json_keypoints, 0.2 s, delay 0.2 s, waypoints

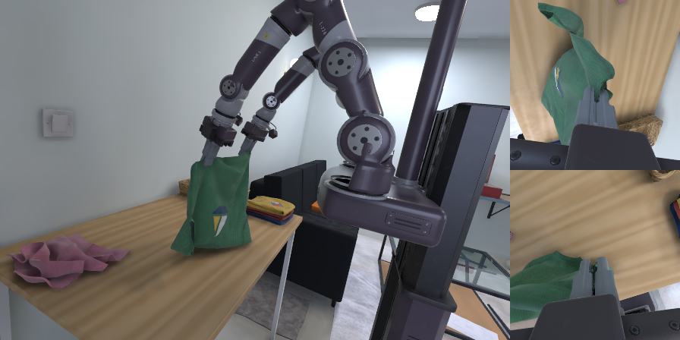R 476 -99 331, 35 4 -94, -23 -96 -12, 7. L 476 148 328, 33 -7 -94, 92 -19 34, 4. Base. Camera 70 758 463, 37 -91 -19, -91 -40 14
{"right": {"points": [433.8, -102.9, 443.6, 479.0, -85.7, 333.0, 472.7, -111.8, 329.6]}, "left": {"points": [436.2, 156.9, 440.8, 486.4, 146.0, 331.7, 464.7, 150.5, 323.8]}, "base": [0.0, 0.0, 0.000]}

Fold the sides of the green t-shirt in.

{"right": {"points": [457.7, -122.6, 493.1, 525.4, -107.6, 394.3, 520.0, -131.8, 390.2]}, "left": {"points": [457.9, 149.1, 493.0, 531.5, 134.0, 398.7, 511.9, 137.1, 385.8]}, "base": [0.1, 0.0, 0.000]}
